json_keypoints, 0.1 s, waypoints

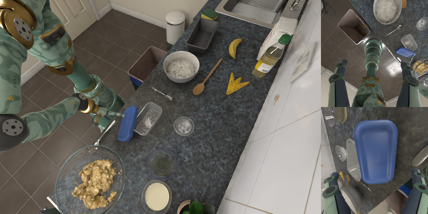R 197 -312 94, 58 -21 -79, -74 27 -61, 83, tips 0 -61 89, 0 61 90. L 358 -13 454, 0 0 -100, 0 -100 0, 83, tips 0 50 96, 0 -49 97. Camera 380 -607 716, 2 44 -90, 98 -20 -7
{"right": {"points": [128.1, -287.4, 188.6, 235.5, -326.0, 125.1, 158.7, -298.2, 62.1], "thumb": [0.0, -61.5, 88.8], "index": [0.0, 61.1, 89.5]}, "left": {"points": [358.4, -13.2, 573.6, 358.3, -64.6, 453.5, 358.2, 38.6, 453.7], "thumb": [0.0, 49.7, 96.4], "index": [0.0, -49.3, 96.7]}}

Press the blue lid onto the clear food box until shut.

{"right": {"points": [128.4, -287.3, 188.4, 235.8, -326.0, 124.9, 159.0, -298.2, 61.8], "thumb": [0.0, -61.4, 88.9], "index": [0.0, 61.8, 89.5]}, "left": {"points": [359.1, -12.5, 573.6, 359.1, -64.0, 453.5, 359.0, 39.2, 453.6]}}
